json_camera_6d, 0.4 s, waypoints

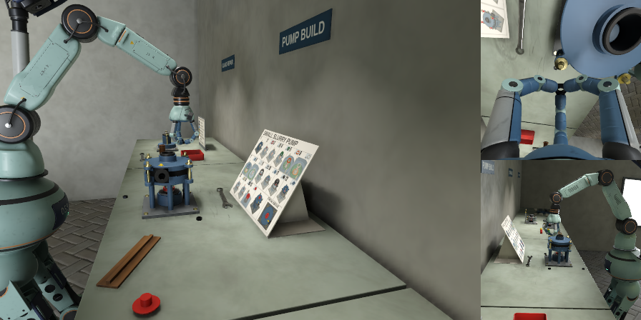R -223 -62 1166, -1 97 23, -100 -1 0, 12, tips 0 -14 132, 12 6 132, -13 7 132. Base. Camera 1258, 1 -98 -22
{"arm": {"position": [-0.223, -0.062, 1.166], "rotation": [-0.003, 0.230, -0.973, -1.000, -0.012, 0.000], "gripper": 0.012, "thumb": [0.000, -0.014, 0.132], "index": [0.012, 0.006, 0.132], "middle": [-0.013, 0.007, 0.132]}, "base": [0.000, 0.000, 0.000]}

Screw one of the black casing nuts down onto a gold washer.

{"arm": {"position": [-0.213, -0.054, 1.146], "rotation": [0.077, 0.226, -0.971, -0.997, 0.012, -0.076], "gripper": 0.000, "thumb": [0.000, -0.010, 0.129], "index": [0.006, 0.003, 0.128], "middle": [-0.006, 0.004, 0.128]}, "base": [0.000, 0.000, 0.000]}
